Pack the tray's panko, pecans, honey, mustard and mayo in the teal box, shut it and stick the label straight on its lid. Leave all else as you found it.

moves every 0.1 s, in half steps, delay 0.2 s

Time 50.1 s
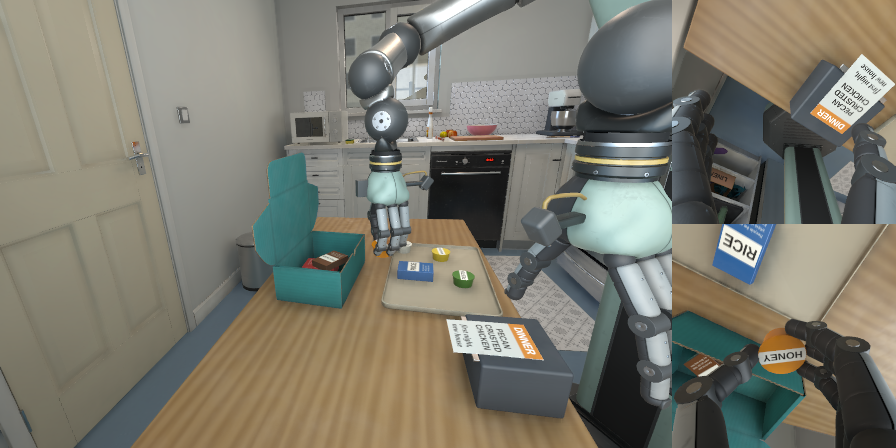C518 R520560401500600500521500402041t500469645i523510647m500527647r477518647e541461466 L558552318501600500469500595126t500576645i523426647m500426647r477426647e645513323

R460488516500536502500
R460490516500536500500
R460494514500536500500i500496499m500497499r500497499
R460496514500536502500
R460498516500536502500
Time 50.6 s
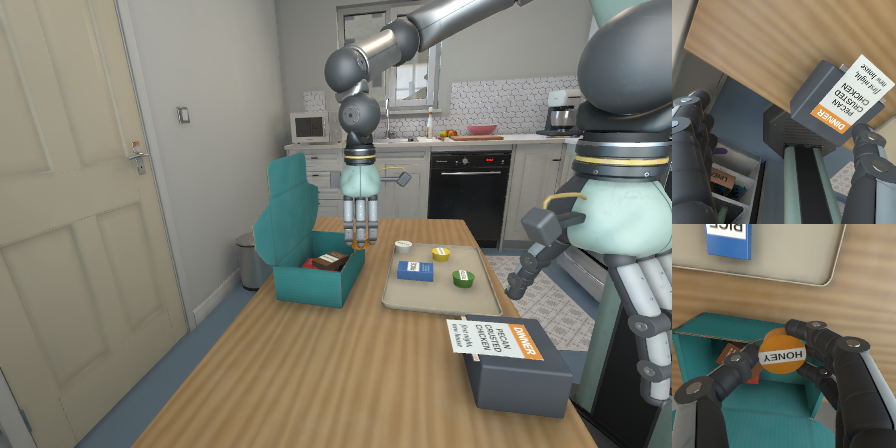C518 R509558406500600500486500401041t500469645i523510647m500527647r477518647e540460466 L558552318501600500469500595126t500576645i523426647m500426647r477426647e645513323

R462506516500538500500
R466518514500536500500
R478540508500530502500
R490560504500524502500
R498578502500512502500
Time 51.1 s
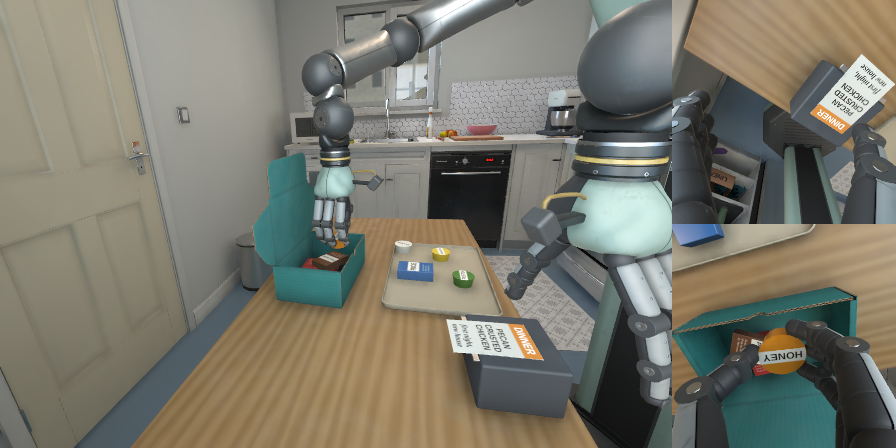C518 R498561410500600500453500412040t500469645i523511647m500527646r477518646e540463462 L558552319501600500469500595126t500576645i523426647m500426647r477426647e645513323

R502586500500504502500t500508498r500496498
R504570500t500509498i500495498m500496499
R502546500500500500500t500507499i500496499m500497500r500497499
R502522500t500502500i500499500m500499500r500499500
R504506500t500499500i500501500m500501500r500501501
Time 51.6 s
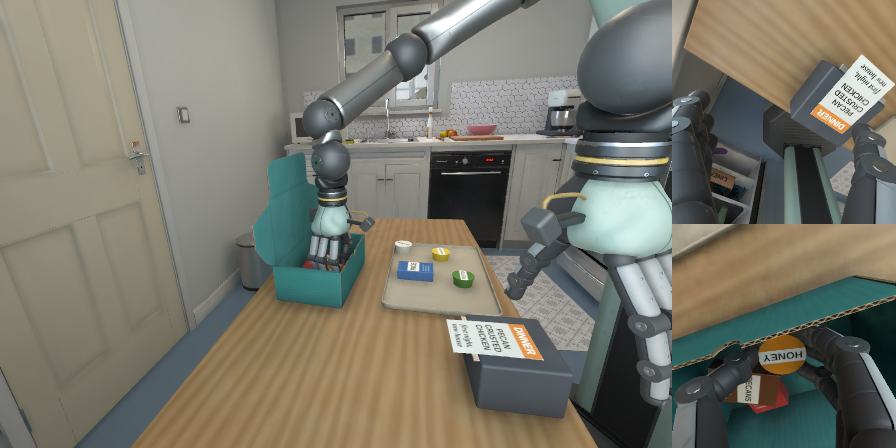C518 R497582410500600500446500416040t500469645i523511647m500527646r477518646e543471453 L558552318501600500469500595126t500576645i523426647m500426647r477426647e645513323

R504502500
Rt500499500i500501500m500501500r500501500
R502500500t500499500i500501500m500502500r500502500
R502500500t500497500i500504500m500504500r500503500
Rt500493500i500509499m500507500r500509500
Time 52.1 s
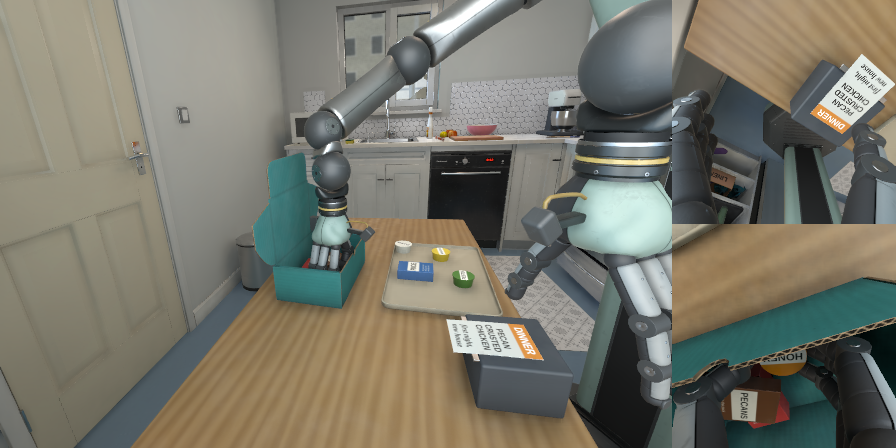C518 R497584410500600500446500416043t500467645i523512647m500528647r477519647e543472452 L558552319501600500469500595126t500576645i523426647m500426647r477426647e645513323

R502498500t500492500i500513499m500508500r500513500
Rt500495500i500514499m500505500
Rt500498500i500513500m500502500
Rt500501500i500511500m500499500
Rt500502500m500498500
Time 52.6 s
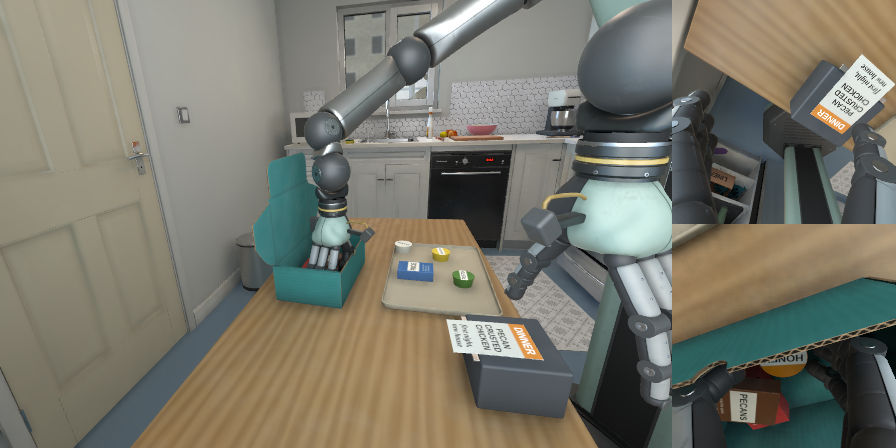C518 R497584410500600500446500416057t500461645i523525646m500536647r477532647e544472452 L558552318501600500469500595126t500576645i523426647m500426647r477426647e645513323

R502488500t500503500r500501500
R502470500t500503500
R502442500t500498500i500505500m500504500r500505500
R502416500t500494500i500508500m500508500r500508500
R520412508500498500500m500507500
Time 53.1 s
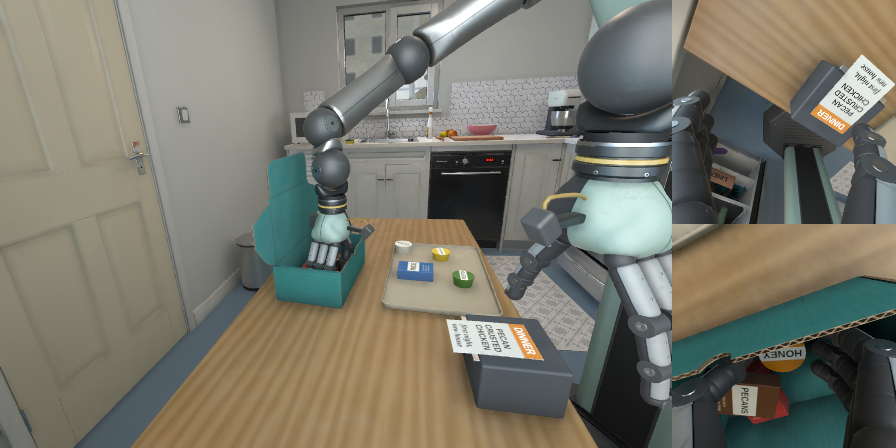C518 R497580410500600500446500416053t500463645i523534647m500534647r477534647e543470456 L558552318501600500469500595126t500576645i523426647m500426647r477426647e645513323

R552426520500494500500
R580456531500492498500
R594482537500490498500
R602500541500490498500
R602508539500490500500e533498566
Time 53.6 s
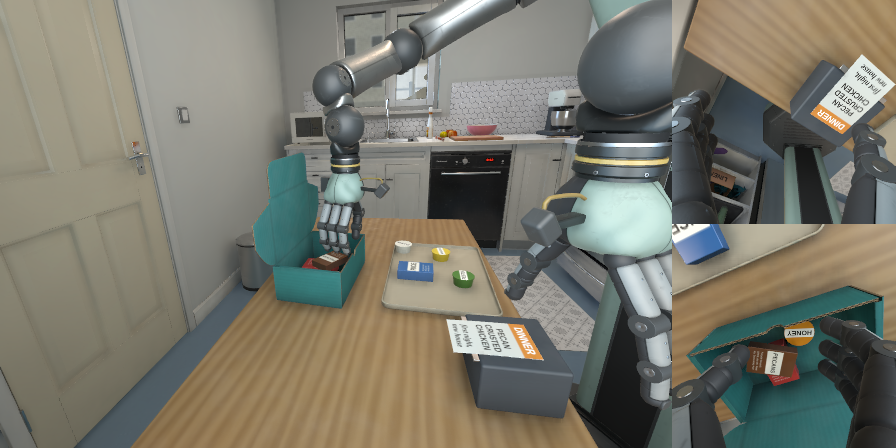C518 R509562415500600500450500413066t500457645i523541647m500541647r477541647e546464476 L558552319501600500469500595126t500576645i523426647m500426647r477426647e645513323

R602514539500490500500e533496560
R604516541500490498500
R604518541500490498500
R602520539500492500500
R598518537500492500500
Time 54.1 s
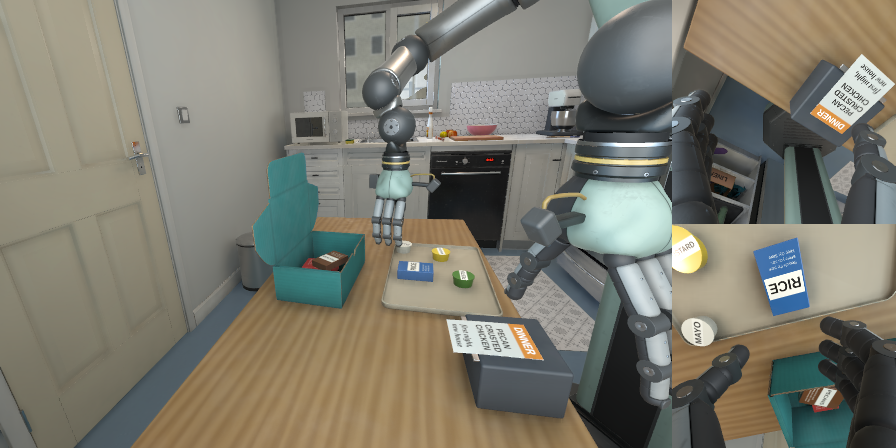C518 R537566427500600500459500409066t500457645i523541646m500541647r477541647e556464493 L558552319501600500469500595126t500576645i523426647m500426647r477426647e645513323

R596518537500490500500
R582516533500492500500
R558510523500494498500
R534504512
R514502504
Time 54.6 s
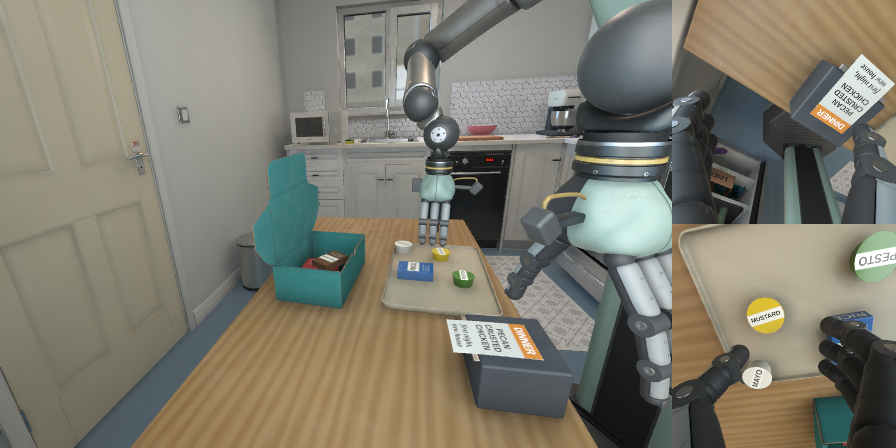C518 R562571437500600500466500406066t500457645i523541646m500541647r477541647e566464503 L558552319501600500469500595126t500576645i523426647m500426647r477426647e645513323

hold
hold
hold
R504508500
R504520500500500502500
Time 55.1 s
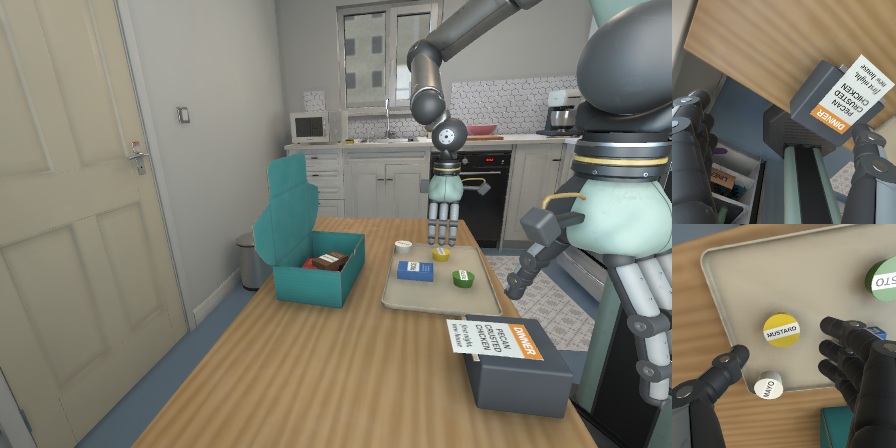C518 R564571438500600500466500406066t500457645i523541646m500541647r477541647e567464504 L558552319501600500469500595126t500576645i523426647m500426647r477426647e645513323

R504532500
R504538500t500502500i500498500m500498500r500498500
R504534500t500505500i500495500m500495500r500495500e498512492
R502524500
R502514500t500505500i500495500m500495500r500495500
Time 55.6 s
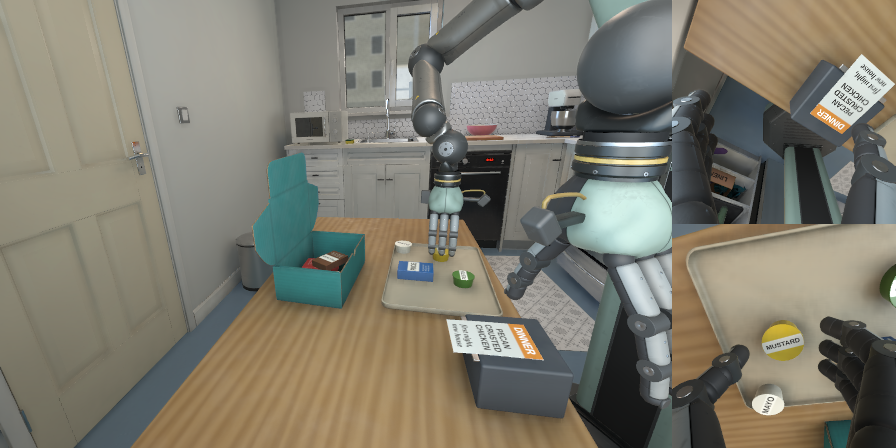C518 R565580438500600500466500406064t500458645i523540647m500540647r477540647e567467502 L558552319501600500469500595126t500576645i523426647m500426647r477426647e645514323

R504508500t500505500i500495500m500495500r500495500
R502504498t500505500i500495500m500495500r500495500
R502502498t500505500i500495500m500495500r500495500
R502502500t500505500i500495500m500495500r500495500
R502504500t500505500i500495500m500495500r500495500
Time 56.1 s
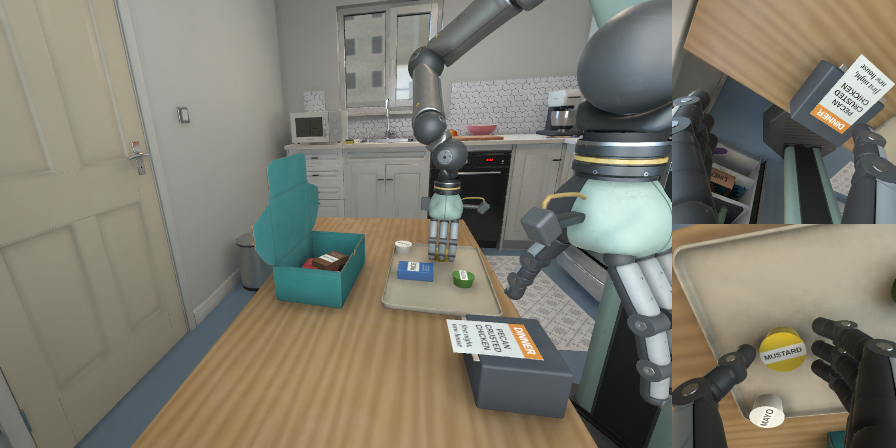C518 R565583438500600500466500406050t500465645i523533647m500533647r477533647e567468502 L558552319501600500469500595126t500576645i523426647m500426647r477426647e645514323

R502504500t500506500i500495500m500495500r500495500
Rt500506500i500495500m500495500r500495500
R502502500t500501500i500495500m500499500r500495500
R502500498i500495500r500495500
R502494498i500495500r500495500
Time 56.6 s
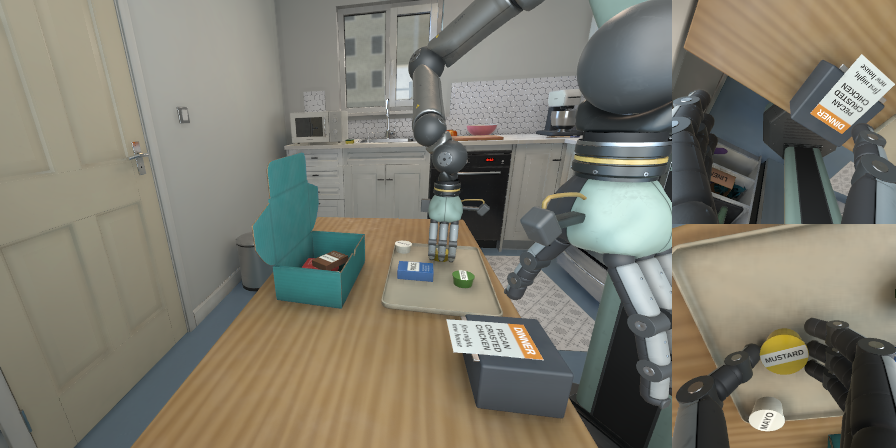C518 R565584438500600500466500406041t500470645i523526647m500529647r477526647e567469501 L558552319501600500469500595126t500576645i523426647m500426647r477426647e645514323

R500484498i500495500r500495500
R500466500i500495500r500495500
R502454500i500495500r500495500
R502454498i500495500r500499500
R502464498i500495500
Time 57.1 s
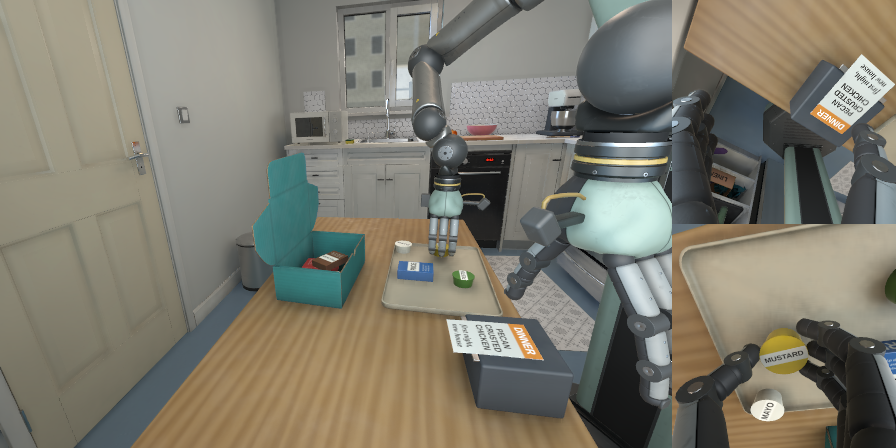C518 R565577438499600500466500406042t500469645i523519647m500529647r477520647e567466503 L558552319501600500469500595126t500576645i523426647m500426647r477426647e645514323

R502478500i500495500
Ri500495500
Ri500495500
Ri500495500
R498498498t500504499i500499499m500498499r500497499
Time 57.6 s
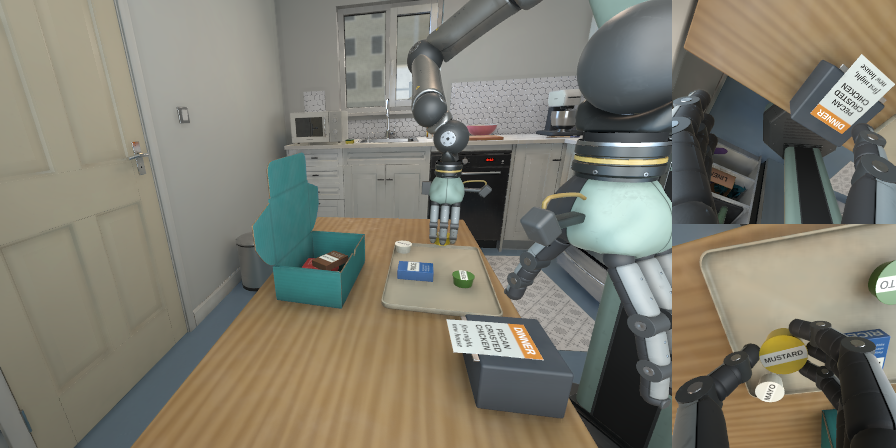C518 R565573438500600500466500406043t500469645i523513647m500529647r477520647e567464504 L558552319501600500469500595126t500576645i523426647m500426647r477426647e645514323

R486494496500496500500t500508498i500498498m500496499r500496499
R468488492500492500500t500506499i500500499m500498500r500497499
R444482487500488500500t500506499i500498499m500498500
R422476483500486500500t500506498m500497499r500497499
R408470483500484500500t500507498i500497499m500496499e464486472
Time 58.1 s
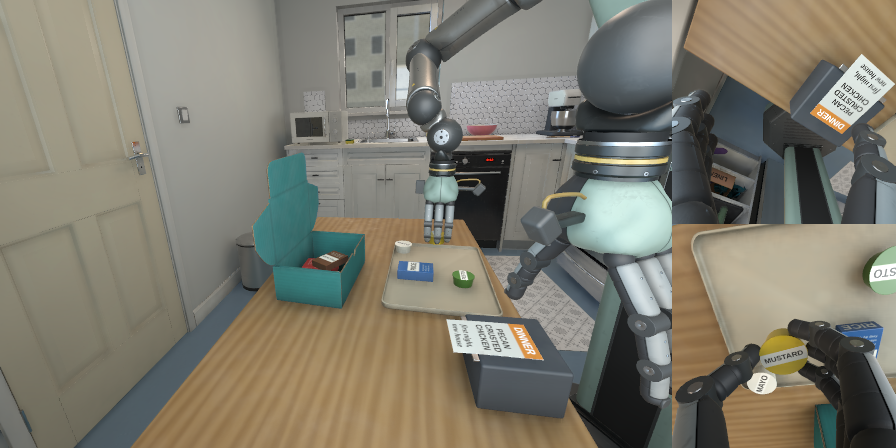C518 R558570436500600500472500404041t500470645i523513647m500528647r477520647e564463502 L558552319501600500469500595126t500576645i523426647m500426647r477426647e645514323

R408470483500482500500i500496499r500496499e462486468
R404470481500482500500
R406472481502482500500
R404472483502482500500
R404474481500482500500t500507499
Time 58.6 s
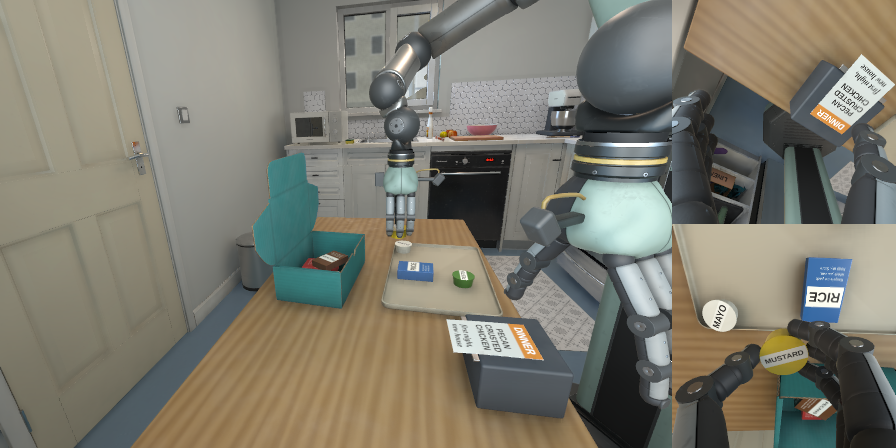C518 R531563432500600500488500401040t500470645i523512647m500528646r477519647e555460494 L558552319501600500469500595126t500576645i523426647m500426647r477426647e645514323

R402476481500482502500
R402482481500482502500r500495499
R404494481500482500500t500508498m500495499
R410512483502482500500
R440544489502486502500t500509498i500496498e477512434
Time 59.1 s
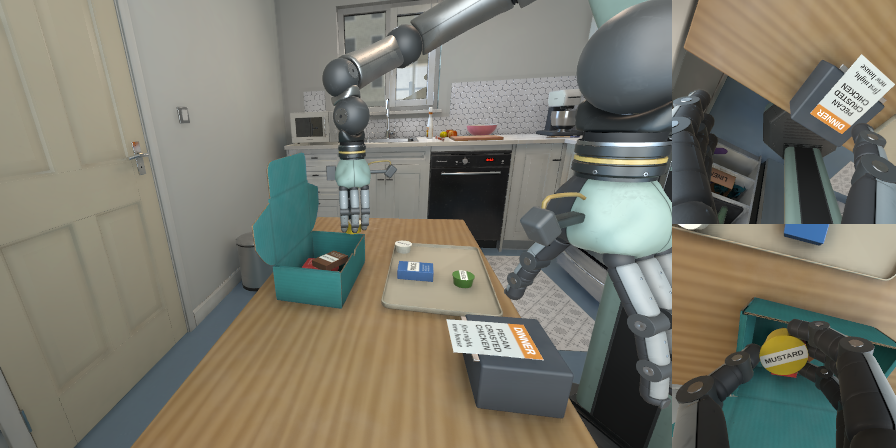C518 R503558427501600499505499400040t500470645i523512647m500528646r477519647e545459480 L558552319501600500469500595126t500576645i523426647m500426647r477426647e645514323

R474568494500492502500e492524450
R494562500
R502544502t500507499i500497499m500496500r500496499
R504522502t500502500i500499500m500499500r500499500
R504508500t500499500i500501500m500501500r500501500
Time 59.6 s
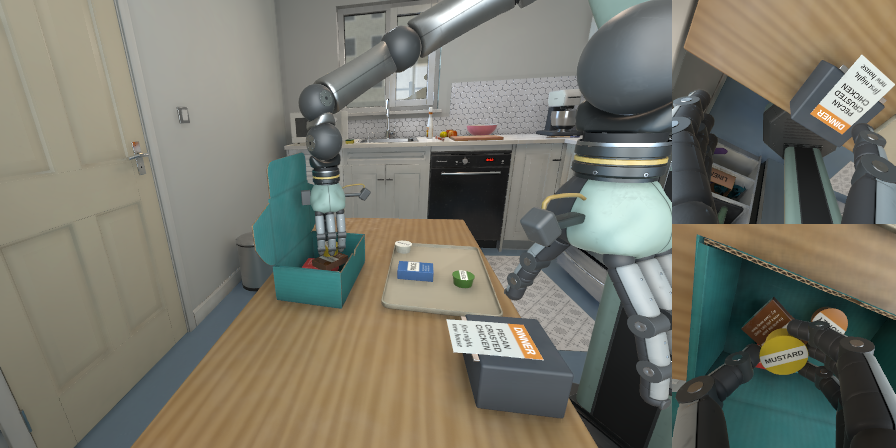C518 R494573425501600500513500401040t500470645i523512646m500528646r477519647e542464468 L558552319501600500469500595126t500576645i523426647m500426647r477426647e645514323

R502502498
Rt500499500i500501500m500501500r500501500
R502500500i500501500m500501500r500501500
Rt500497500i500504500m500503500r500504500
Rt500493500i500510500m500507500r500509500
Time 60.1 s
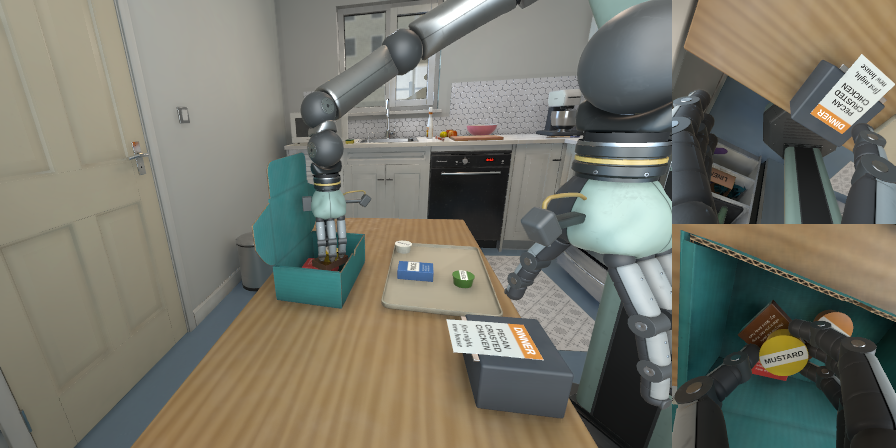C518 R494574425500600500512500401043t500469645i523514646m500529647r477521647e543465467 L558552319501600500469500595126t500576645i523426647m500426647r477426647e645514323

Rt500492500i500516500m500508500r500513500
Rt500494500i500516500m500505500
Rt500498500i500513500m500502500
R504496500t500501500i500507500m500499500
R502482500t500502500m500498500
R504464500500498500500t500499500i500504500m500501500r500503500
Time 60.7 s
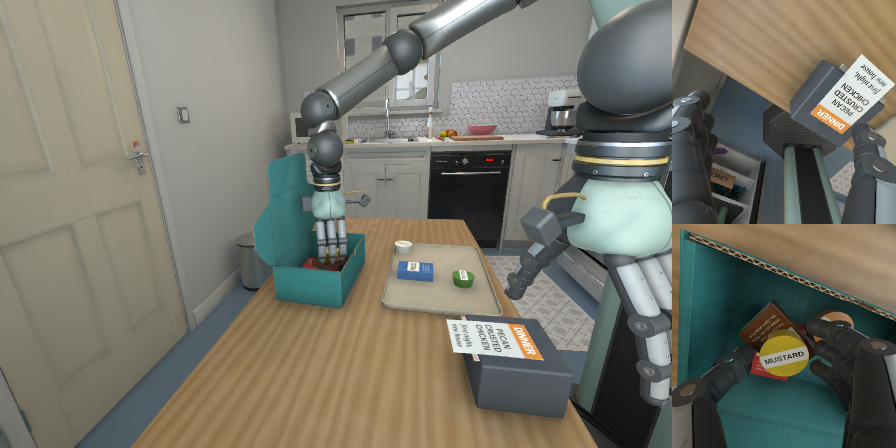C518 R495574425500600500512500401056t500462645i523532647m500536647r477534647e543465467 L558552319501600500469500595126t500576645i523426647m500426647r477426647e645514323

R512444504500488500500t500496500i500507500m500505500r500506500
R524434512500478500500t500494500i500508500m500507500r500507500
R544442522500472502500m500505500
R562458531500468500500
R574478537500466500500
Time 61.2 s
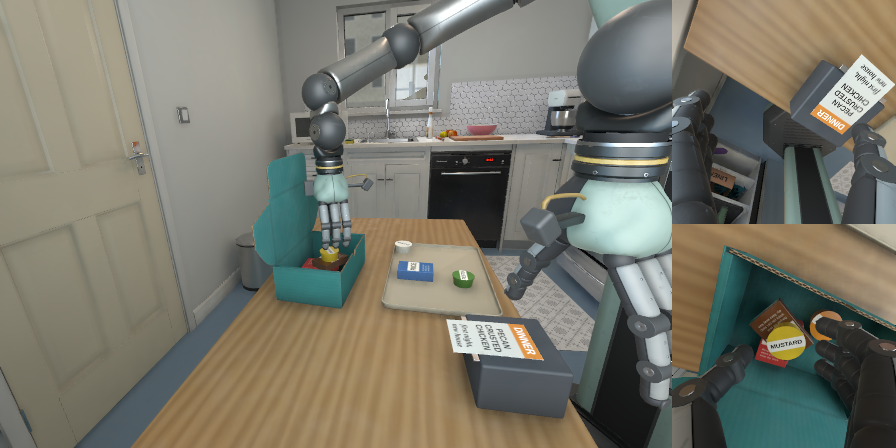C518 R498562427500600500524500403063t500459645i523540647m500540647r477539647e544458479 L558552318501600500469500595126t500576645i523426647m500426647r477426647e645514323

R576492539500466500500
R578506541500464500500
R574514539500466498500e532486550
R574520541500466498500
R570524539500466500500
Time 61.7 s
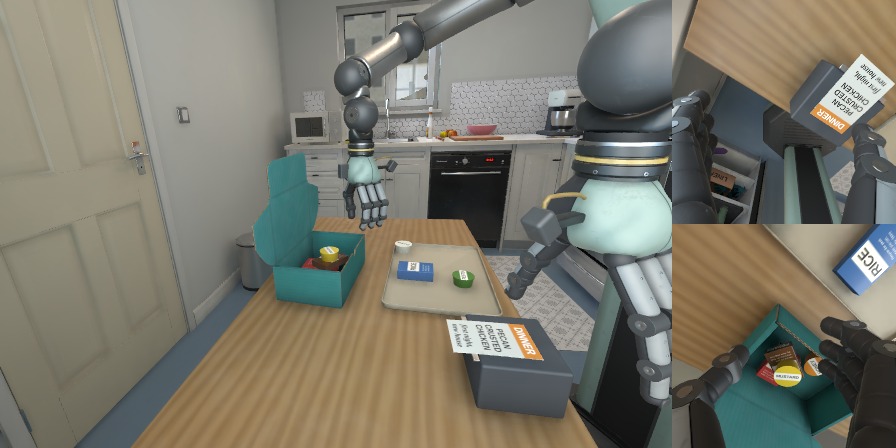C518 R518559438499600499554500416066t500457645i523542647m500541647r477541647e553454496 L558552319501600500469500595126t500576645i523426647m500426647r477426647e645513323

R568528537500466500500
R566530537500466500500
R560530533500468500500
R554528530500470500500
R540520520502476500500
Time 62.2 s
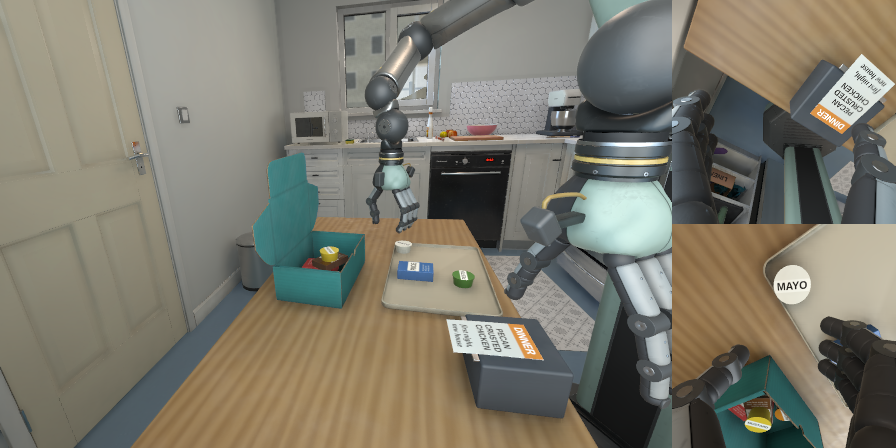C518 R537567449500600499578500438066t500457645i523542647m500541647r477541647e563453506 L558552319501600500469500595126t500576645i523426647m500426647r477426647e645513324

R526512514502484500500
R514504506
hold
hold
R500516498
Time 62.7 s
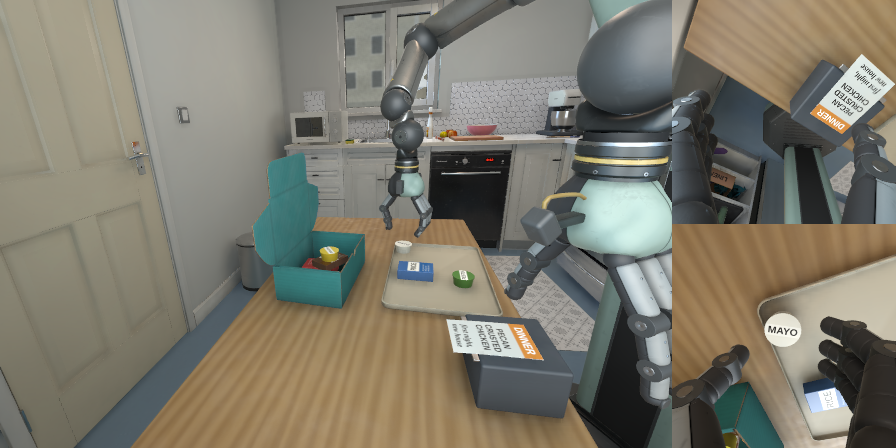C518 R544571453500600500587500451066t500457645i523542647m500541647r477541647e565453508 L558552319501600500469500595126t500576645i523426647m500426647r477426647e645513324

R500534500t500502500i500498500m500498500r500498500
R502540500t500505500i500495500m500495500r500495500
R502536500
R502524498t500505500i500495500m500495500r500495500
R502510500t500505500i500495500m500495500r500495500
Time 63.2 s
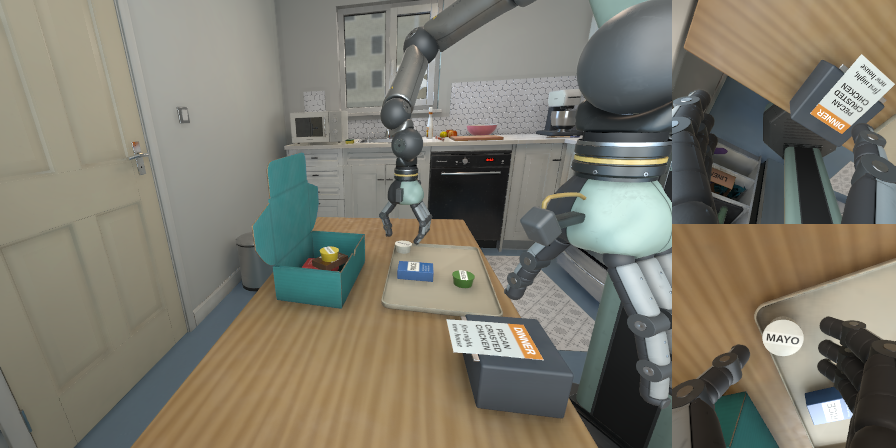C518 R544579453500600500587500451062t500459645i523539647m500539647r477539647e564457505 L558552319501600500469500595126t500576645i523426647m500426647r477426647e645513324

R502504500t500505500i500495500m500495500r500495500
R502504498t500505500i500495500m500495500r500494500
R502504498t500505500i500495500m500495500r500494500
Rt500506500i500495500m500495500r500494500
R504502500t500506500i500495500m500495500r500494500
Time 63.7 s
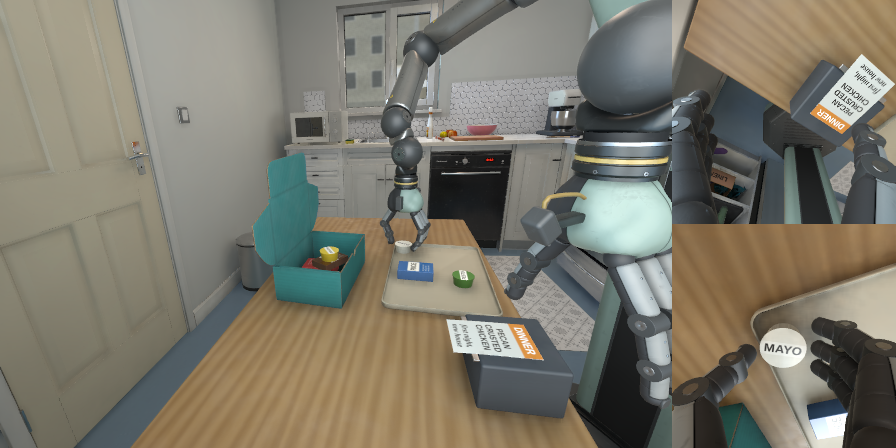C518 R544582453500600500587500451049t500465645i523532647m500532647r477532647e564459504 L558552319501600500469500595126t500576645i523426647m500426647r477426647e645513323

R502502500t500506500i500495500m500495500r500494500
Rt500500499i500495500m500499500r500494500
Ri500495500r500494500
R504494498i500495500r500494500
R502486498i500495500r500494500
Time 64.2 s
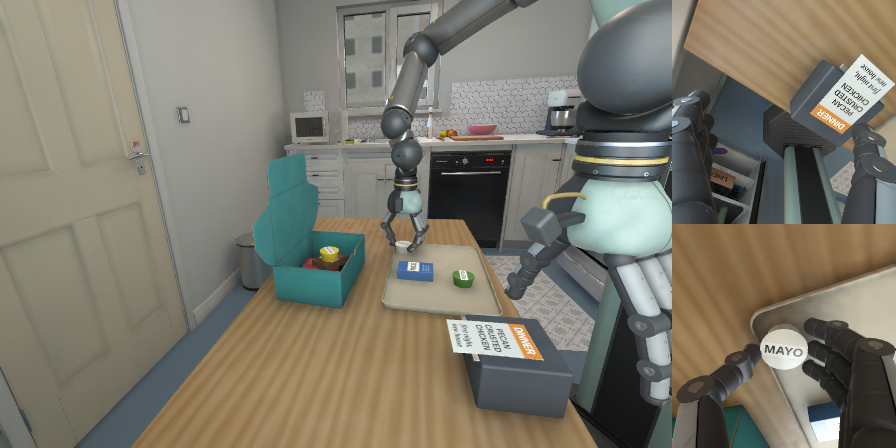C518 R544583453500600500587500451043t500469645i523525647m500529647r477523647e564459504 L558552319501600500469500595126t500576645i523426647m500426647r477426647e645513323

R500468500i500495500r500494499
R502452500i500495500r500494499
R502452498i500495500r500494499e498474510
R502462498t500500501i500495500r500499500
R500478500t500502500i500499500m500499500r500499500
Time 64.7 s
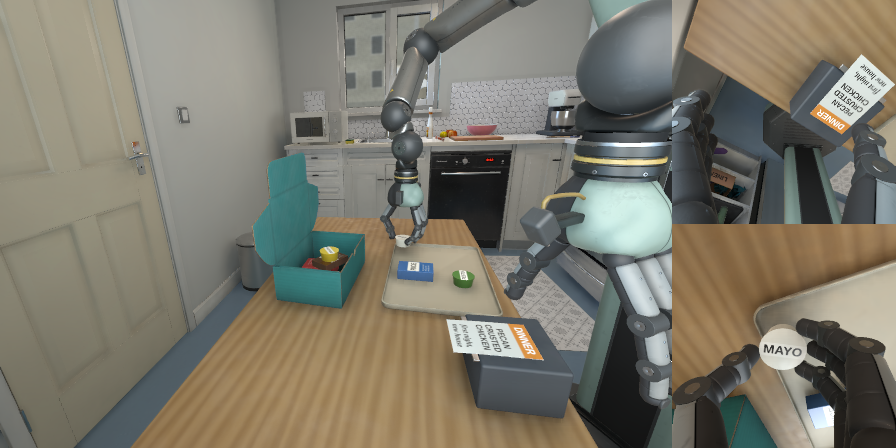C518 R544575453500600500587500451044t500468645i523519647m500529647r477516647e565454507 L558552319501600500469500595126t500576645i523426647m500426647r477426647e645513323

Rt500506499i500499499m500497499r500498499
Rt500508498i500499499m500496499
Ri500498499r500497499
Ri500497499 Lt500498500i500502500m500502500r500502500
R500496494500506500500r500496499 Lt500495500i500505500m500505500r500505500
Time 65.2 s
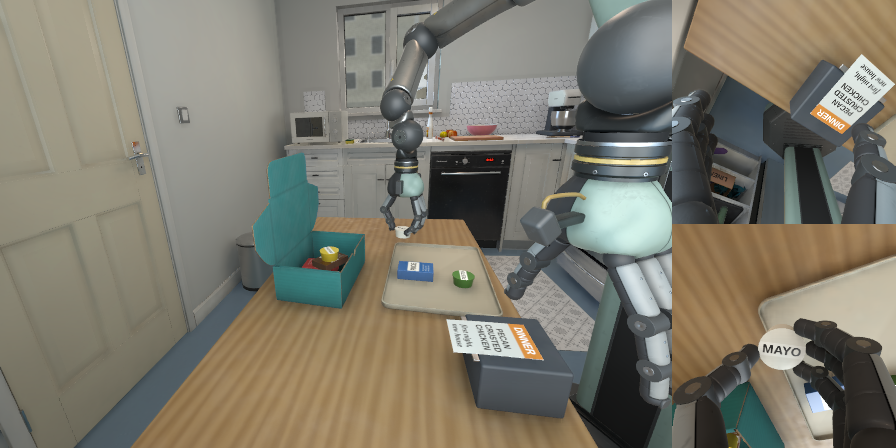C518 R544572453500600500587500451042t500468645i523518647m500528646r477515647e565453508 L558552319501600500469500595126t500576645i523426647m500426647r477426647e645513323

R496492488498514502500t500506499i500496499 Lt500492500i500508500m500508500r500508500
R488486480498522502500 Lt500490500i500510500m500510500r500510500
R484482476498530502500 Lt500490500i500511500m500511500r500511500
R482482472498536502500 Lt500491500i500511500m500511500r500511500
R484482472498538500500 Lt500493500i500511500m500511500r500511500
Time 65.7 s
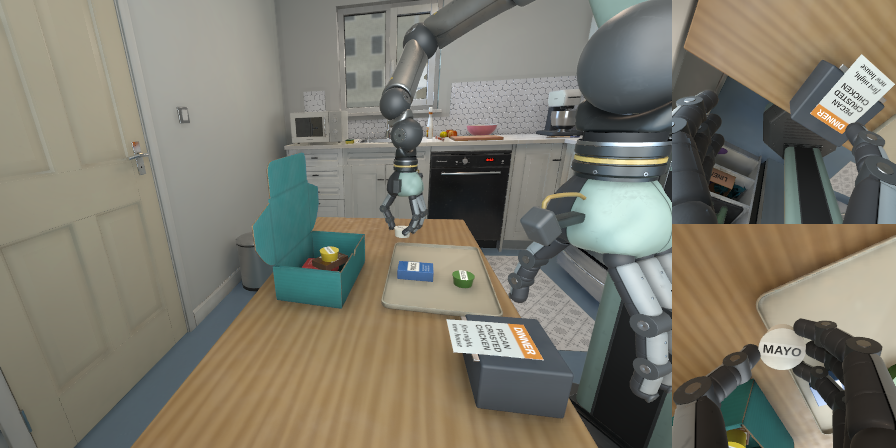C518 R542570450499600499580500440041t500469645i523518647m500528646r477515647e564453507 L558552319501600500469500595113t500567645i523436647m500436647r477436647e645513323

R482482470498536500500 Lt500494500i500511500m500511500r500511500
R482484470500536500500 Lt500494500i500511500m500511500r500511500
R482484468500536500500 Lt500493500i500511500m500511500r500511500
R480484466498536500500 Lt500492499i500511500m500511500r500511500
R476484466498538500500 Lt500491499i500512500m500512500r500512500
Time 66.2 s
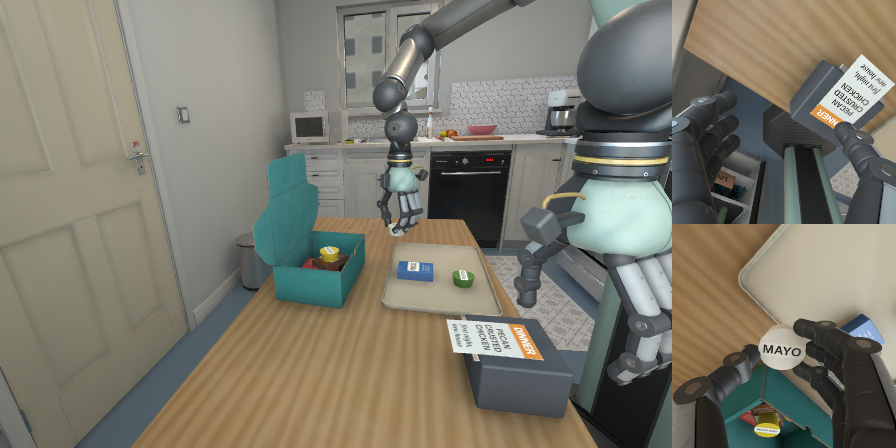C518 R536566442498600498554499416041t500469645i523518647m500528646r477515647e560455502 L558552319501600500469500595087t500557646i523452647m500452647r477452647e645513323

R474486466500538500500 Lt500490500i500512500m500512500r500512500
R468488464500536500500e474506468 Lt500490500i500512500m500512500r500512500
R464488462500536500500 Lt500490500i500506500m500506500r500506500
R458488460500536500500 Lt500490500i500505500m500505500r500505500
R456488460498536500500 Lt500490500i500504500m500504500r500504500
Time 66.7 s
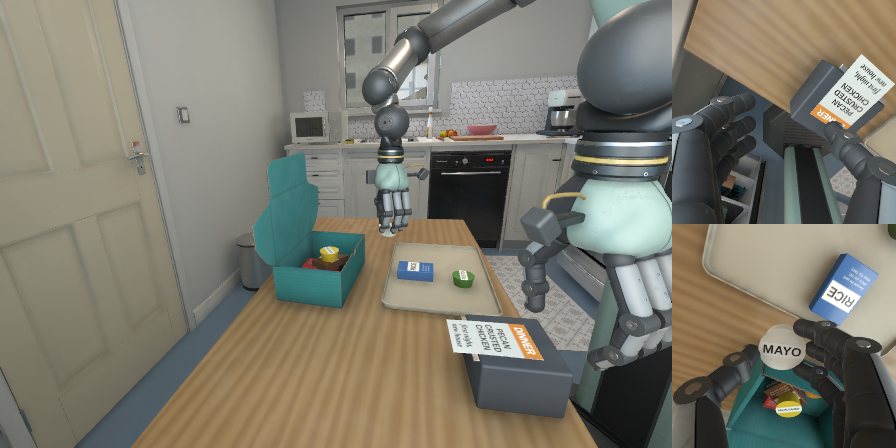C518 R528562433498600498521498402041t500469645i523518647m500528646r477515647e554457494 L558552319501600500469500595059t500545645i523469647m500469647r477469647e645513323

R452488460498538500500 Lt500489500
R450488460500538500500 Lt500499500i500501500m500501500r500501500
R448490460500536500500 Lt500492498i500506499m500506499r500506499
R446492460500536498500 Lt500498500i500501500m500501500r500501500
R446492462502536498500 Lt500495500
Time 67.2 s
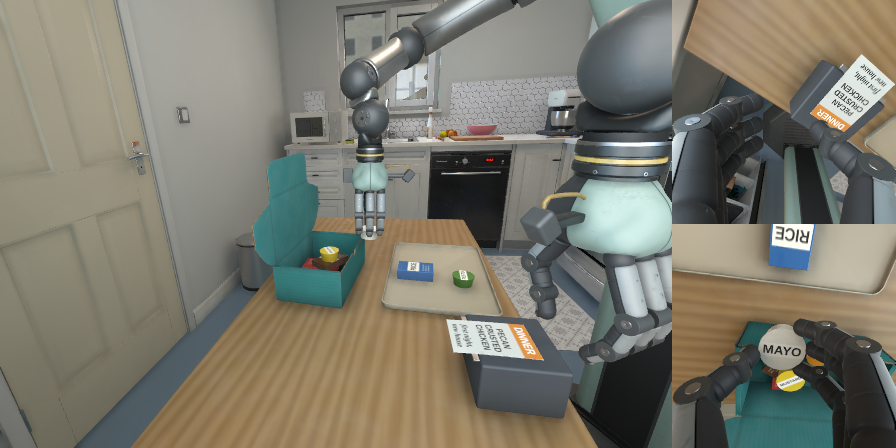C518 R514560422498600498486498401041t500469645i523518647m500528646r477515647e547460482 L558552319501600500469500595043t500534645i523473647m500473647r477473647e645513323

R448496462502536500500 Lt500498500i500499500m500499500r500499500
R452508464502536500500 Lt500488497i500505498m500505498r500505498
R458524470502534498500 Lt500497500i500499500m500499500r500499500
R476552482500522500500
R492576494500510502500t500508499m500496500 Li500497501m500497501r500497501
